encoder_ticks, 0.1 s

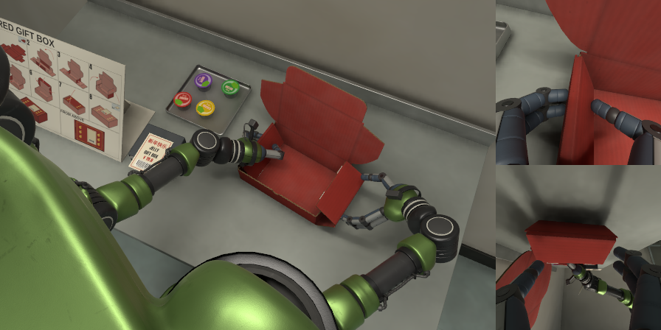R joints 18 11 74 64 -72 152, 546 -179 122, -12 75 -65, -97 -23 -9, 104, tips 0 -61 146, 12 59 147, -12 60 147. L joints -4 -3 75 76 -40 34, 583 116 32, 76 -5 -65, 8 -98 17, 29, tips 0 25 129, 12 -20 130, -12 -23 130. Torso joints 763. Base. Camera 59 -251 1147, 34 30 -89, 62 -79 -2
2257,2176,2893,2773,1230,3772,104,0,-61,146,12,59,147,-12,60,147,2000,2012,2896,2916,1597,2438,29,0,25,129,12,-20,130,-12,-23,130,763,0,0,2048

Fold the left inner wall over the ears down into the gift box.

2230,2169,2935,2761,1209,3698,83,0,-50,146,12,47,147,-12,49,147,2007,2019,2846,3009,1588,2344,25,0,24,128,12,-16,130,-12,-19,129,762,0,0,2048
